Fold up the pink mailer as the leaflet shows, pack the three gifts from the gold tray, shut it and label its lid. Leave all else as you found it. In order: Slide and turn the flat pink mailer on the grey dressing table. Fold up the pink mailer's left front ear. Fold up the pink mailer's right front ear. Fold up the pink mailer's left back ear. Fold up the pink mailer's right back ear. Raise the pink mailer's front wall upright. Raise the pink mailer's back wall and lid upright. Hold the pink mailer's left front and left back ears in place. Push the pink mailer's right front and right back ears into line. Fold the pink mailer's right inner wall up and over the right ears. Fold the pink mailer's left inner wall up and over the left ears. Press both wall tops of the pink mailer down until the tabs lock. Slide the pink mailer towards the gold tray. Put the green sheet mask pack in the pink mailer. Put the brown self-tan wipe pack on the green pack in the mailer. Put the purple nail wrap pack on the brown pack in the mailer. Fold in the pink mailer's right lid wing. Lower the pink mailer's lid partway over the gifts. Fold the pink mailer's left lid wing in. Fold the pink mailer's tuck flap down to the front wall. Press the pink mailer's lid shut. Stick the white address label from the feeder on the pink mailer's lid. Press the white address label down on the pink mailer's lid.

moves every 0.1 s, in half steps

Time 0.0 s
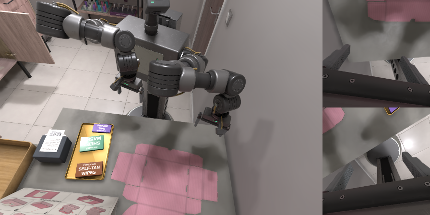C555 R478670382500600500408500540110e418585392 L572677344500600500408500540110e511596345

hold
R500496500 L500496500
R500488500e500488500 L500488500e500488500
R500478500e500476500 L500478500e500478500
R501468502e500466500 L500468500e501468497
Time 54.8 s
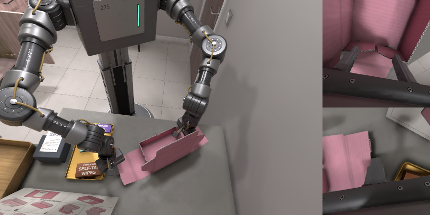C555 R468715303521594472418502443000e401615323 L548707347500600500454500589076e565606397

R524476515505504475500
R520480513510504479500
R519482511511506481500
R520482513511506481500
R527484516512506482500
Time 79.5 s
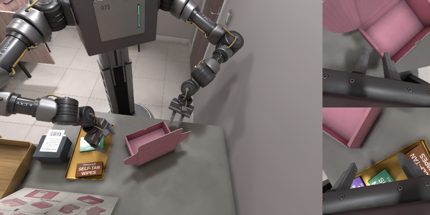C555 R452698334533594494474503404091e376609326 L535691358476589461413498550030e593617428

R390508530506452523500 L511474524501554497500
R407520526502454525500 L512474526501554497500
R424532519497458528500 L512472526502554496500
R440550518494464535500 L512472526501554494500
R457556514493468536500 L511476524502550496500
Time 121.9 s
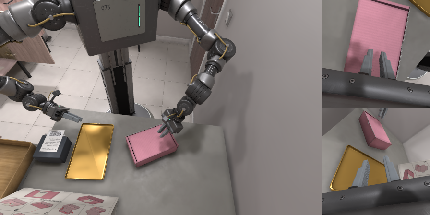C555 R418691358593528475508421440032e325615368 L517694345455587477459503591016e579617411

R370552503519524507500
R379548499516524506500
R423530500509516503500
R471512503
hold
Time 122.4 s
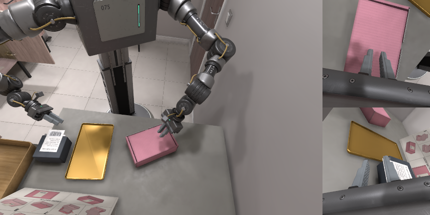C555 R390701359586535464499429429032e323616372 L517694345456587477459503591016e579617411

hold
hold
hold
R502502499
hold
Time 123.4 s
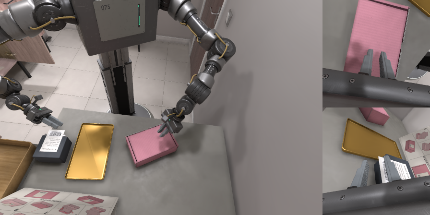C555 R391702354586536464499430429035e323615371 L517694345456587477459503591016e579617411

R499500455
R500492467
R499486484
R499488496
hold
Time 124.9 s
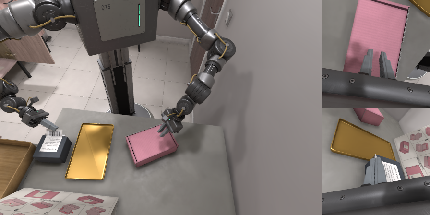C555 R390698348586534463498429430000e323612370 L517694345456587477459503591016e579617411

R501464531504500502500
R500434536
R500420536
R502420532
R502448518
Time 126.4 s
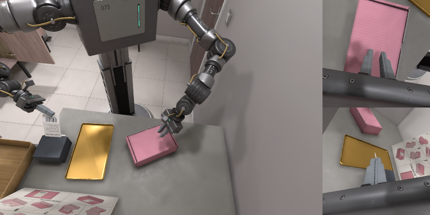C555 R391680358586536464499430429000e320594370 L517694345456587477459503591016e579617411

R615500500492488498500
R641500500489484498500
R640500501489484498500
R638500502489484498500e527576480
R638500502489482498500e539582472
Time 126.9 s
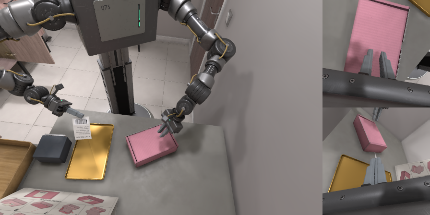C555 R424680357591531471506424436000e324609367 L517694345456587477459503591016e579617411

R640502501489482498500e550588467
R639502499490484499500
R637504493490484499500
R636504489490484499500
R634506485492484498500
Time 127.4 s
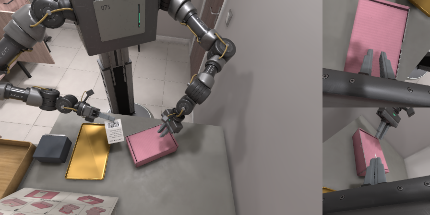C555 R461681356595527483514418445000e341633358 L517694345456587477459503591016e579617411

R635508480491484497500e605562452
R633510476489486498500e610550453
R629510477490486499500
R606512482493488500500
R578516487494490499500
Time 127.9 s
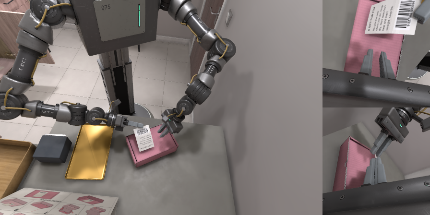C555 R498684349597524495519413455000e369646346 L517694345456587477459503591016e579617411

R542530494
R513542501
R497550507502500503500
R493548512505500504500
R495544511509500503500
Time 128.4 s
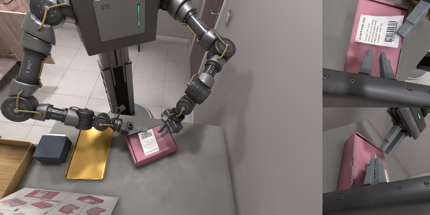C555 R500696350597525497521414454000e376651348 L517694345456587477459503591016e579617411

R497538509511500505500
R498522504508500504500
hold
hold
hold
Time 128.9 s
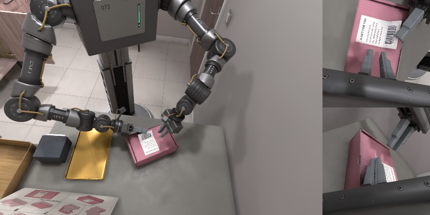C555 R500700351596527498522416450000e376653349 L517694345456587477459503591016e579617411

R498498501500500500514 L472512487
L446524473
L433530468
L437530470
R500498500 L455526479
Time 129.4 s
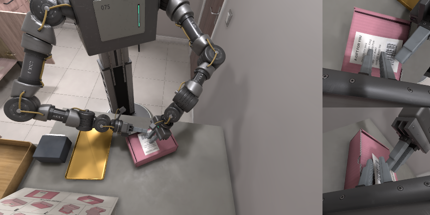C555 R500700351596527498522416450014e376653349 L504700339455587477459503591016e568621404

L476520489
L491520497
R498498504 L497520499
R491496518 L500514500
R482494534e483500504
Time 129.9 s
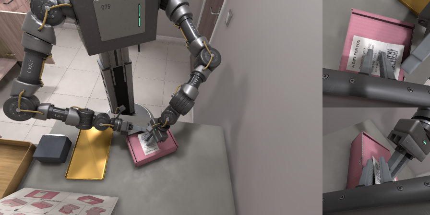C555 R499699354596527498522416450014e375653350 L501704337455586476459504591016e564624402

R480494542 L500510500
R479492538501502502540
R472488516508506512540 L500500500
R464478493514510522540 L500488500
R459472482518512524540 L500480500
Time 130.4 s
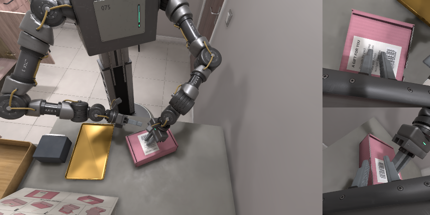C555 R491695358593537495528423443040e369650350 L501703337456587477459503591016e564624402

R457472483518514524540 L500482500500500500540
R457474485517514525529 L501488502500500500540
R460472486517512525500 L501494502500500500540
R458472484518512527500 L500498500500500500540
R457472483518514527500 L500500500500500500534
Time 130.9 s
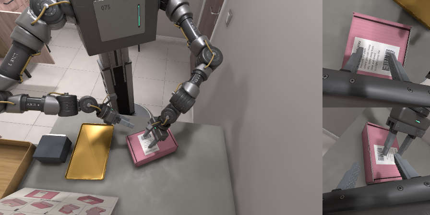C555 R480688355582556492535439429076e362636343 L501701337456587477459503591056e565622402

R456474484518514527500 L500498500
R460474486518512524500
R475484491511508517500
R491496497
hold
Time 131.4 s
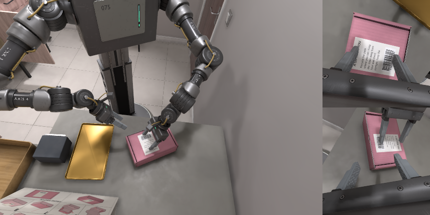C555 R472683352571570492537454419076e362624336 L501700337456587477459503591076e565622402

R500500500
hold
L498508501503500501500
L496518501
L496522501503502501500
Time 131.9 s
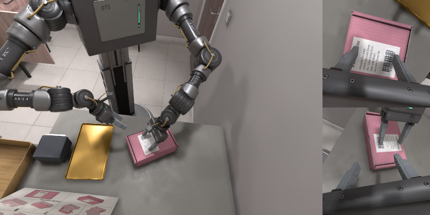C555 R472683352571570492537454419076e362624336 L500703337455587478459502591076e564623402

L499518498
L502514499
L501514502
L501514502500500500500
L501514502499498498500e502502503
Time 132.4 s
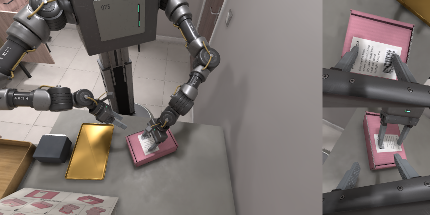C555 R472683352571570492537454420076e362624336 L500704337455586477459503591076e563624402

L501514502496498498500
L501516502496500498500
hold
hold
hold
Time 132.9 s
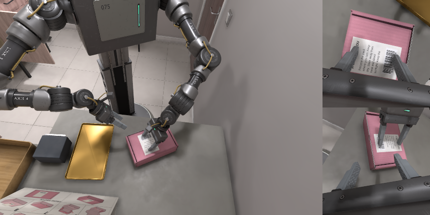C555 R472683352571570492537454419076e362624336 L500704337455586476459504591076e564624402

L501502502501500497500
L501484502501500497500
L503462505
L509448518493500497500
L523452549482502495500
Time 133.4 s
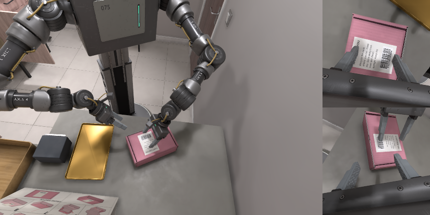C555 R472683352571570492537454419076e362624336 L502696340457586474459507591076e568621403

L538458578471502493500
L548460600464502493500e606500602
L550456611461502492500e599502617
L549456614460502490500
L545460604463502491500
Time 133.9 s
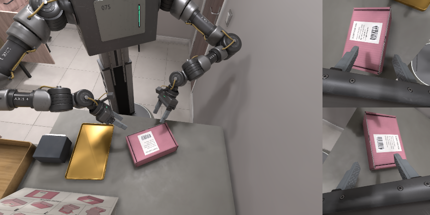C555 R472683352571570492537454419076e362624336 L514686364462577449462537585076e594622431

L527474566477502494500
L510490527
hold
hold
hold
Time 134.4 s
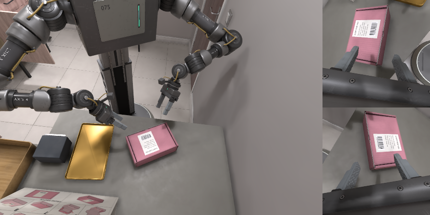C555 R472683352571570492537454419076e362624336 L517683372464573442464547581076e599623443

hold
hold
L501502502
L500502500
hold
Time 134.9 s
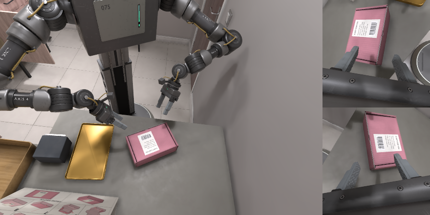C555 R472683352571570492537454419076e362624336 L517683373464573442464547581076e599624443

hold
hold
hold
hold
hold
hold
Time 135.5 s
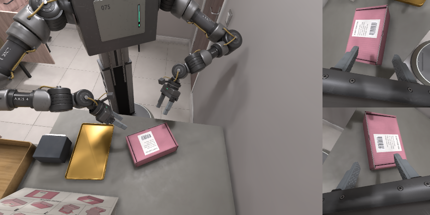C555 R472683352571570492537454419076e362624336 L517683373464573442464547581076e599624443

hold
hold
hold
hold
hold
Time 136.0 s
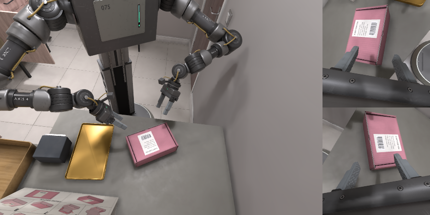C555 R472683352571570492537454419076e362624336 L517683373464573442464547581076e599624443

hold
hold
hold
hold
hold
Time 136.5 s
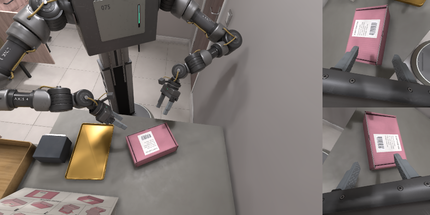C555 R472683352571570492537454419076e362624336 L517683373464573442464547581076e599624443

done
